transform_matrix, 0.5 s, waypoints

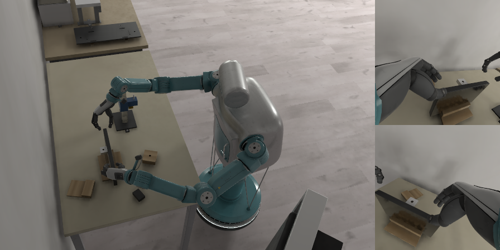R 736 -159 225, 0 42 -91, 100 0 0, 36, tips 15 21 124, 21 72 125, 4 72 126. L 735 64 204, 0 -82 -57, -100 1 0, 28, tips 16 -27 124, 21 -68 125, 4 -71 125. Base. Camera 798 997 1596, -26 -59 -76, -95 30 9
right matrix: 0.003 1.000 0.003 0.736 0.907 -0.004 0.422 -0.159 0.422 0.002 -0.907 0.225; gripper: 0.036; thumb: 0.015 0.021 0.124; index: 0.021 0.072 0.125; middle: 0.004 0.072 0.126
left matrix: -0.007 -1.000 -0.004 0.735 -0.574 0.007 -0.819 0.064 0.819 -0.004 -0.574 0.204; gripper: 0.028; thumb: 0.016 -0.027 0.124; index: 0.021 -0.068 0.125; middle: 0.004 -0.071 0.125
base: 0.000 0.000 0.000

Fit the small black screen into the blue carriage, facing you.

right matrix: 0.005 1.000 0.005 0.736 0.906 -0.007 0.422 -0.156 0.422 0.003 -0.906 0.213; thumb: 0.016 0.021 0.125; middle: 0.004 0.071 0.125
left matrix: -0.007 -1.000 -0.003 0.735 -0.575 0.007 -0.818 0.062 0.818 -0.004 -0.575 0.199; gripper: 0.036; thumb: 0.015 -0.021 0.124; index: 0.021 -0.072 0.125; middle: 0.004 -0.072 0.125
